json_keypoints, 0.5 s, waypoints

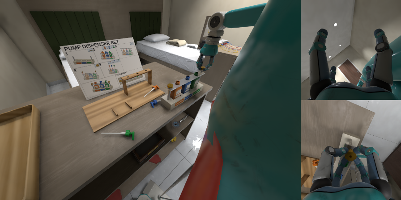R 237 -699 932, 0 -1 -100, -77 64 0, 21, tips 0 -17 121, 17 0 122, 0 17 121, -17 0 121. L 228 105 1460, -71 -41 57, -59 79 -17, 126, tips 0 73 123, 73 0 123, 0 -73 123, -73 0 123. Base. Head -52 41. Camera 128 -66 1178, 47 -59 -66, -78 -62 0
{"right": {"points": [236.9, -698.0, 1052.5, 252.3, -711.7, 932.5, 220.8, -685.7, 932.4], "thumb": [0.0, -17.5, 121.3], "index": [16.9, 0.0, 121.7], "middle": [0.0, 16.8, 121.2], "ring": [-17.3, 0.0, 121.4]}, "left": {"points": [313.8, 154.3, 1391.4, 185.0, 162.8, 1446.8, 271.3, 47.6, 1472.3], "thumb": [0.0, 72.7, 123.1], "index": [72.8, 0.0, 123.1], "middle": [0.0, -72.8, 123.1], "ring": [-72.8, 0.0, 123.1]}, "base": [0.0, 0.0, 0.000], "head": [-0.902, 0.722]}

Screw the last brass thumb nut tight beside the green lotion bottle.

{"right": {"points": [237.4, -698.8, 1047.6, 247.1, -708.1, 927.6, 226.9, -691.3, 927.6], "thumb": [0.0, 0.8, 110.7], "index": [-9.0, -1.0, 104.7], "middle": [1.0, -10.2, 103.3], "ring": [9.7, -1.0, 104.4]}, "base": [0.0, -0.1, 0.000], "head": [-0.900, 0.721]}
